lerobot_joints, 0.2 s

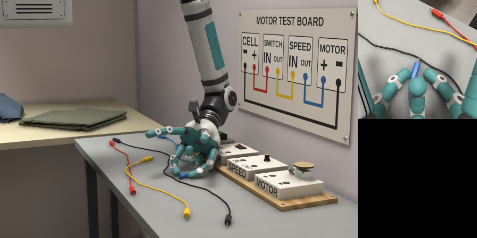R joints -1 84 80 -35 70 -47, 408 -131 19, -63 -55 -55, -5 73 -68, 90, tips 0 -119 127, 111 -36 129, 11 15 147, 13 -17 93, -19 -5 148. Torso joints 872. Base. Camera -40 -1259 383, 35 91 -20, 93 -36 -1
{"j1.pos": -0.7, "j2.pos": 84.4, "j3.pos": 79.5, "j4.pos": -35.3, "j5.pos": 69.6, "j6.pos": -47.0, "grip.pos": 57, "thumb_x.pos": 0.0, "thumb_y.pos": -118.6, "thumb_z.pos": 127.4, "index_x.pos": 111.4, "index_y.pos": -36.2, "index_z.pos": 129.4, "middle_x.pos": 10.8, "middle_y.pos": 15.0, "middle_z.pos": 146.6, "ring_x.pos": 12.8, "ring_y.pos": -17.4, "ring_z.pos": 93.2, "little_x.pos": -19.5, "little_y.pos": -5.0, "little_z.pos": 148.3, "t1.pos": 871.9, "forward.pos": 0.0, "left.pos": 0.0, "turn_left.pos": 0.0}

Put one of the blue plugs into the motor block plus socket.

{"j1.pos": -0.6, "j2.pos": 84.4, "j3.pos": 79.5, "j4.pos": -35.4, "j5.pos": 69.5, "j6.pos": -47.2, "grip.pos": 57, "thumb_x.pos": 0.0, "thumb_y.pos": -118.7, "thumb_z.pos": 127.3, "index_x.pos": 111.7, "index_y.pos": -36.4, "index_z.pos": 129.2, "middle_x.pos": 11.0, "middle_y.pos": 15.1, "middle_z.pos": 147.1, "ring_x.pos": 12.8, "ring_y.pos": -17.4, "ring_z.pos": 92.9, "little_x.pos": -15.5, "little_y.pos": -5.0, "little_z.pos": 146.3, "t1.pos": 871.9, "forward.pos": 0.0, "left.pos": -0.2, "turn_left.pos": 0.0}
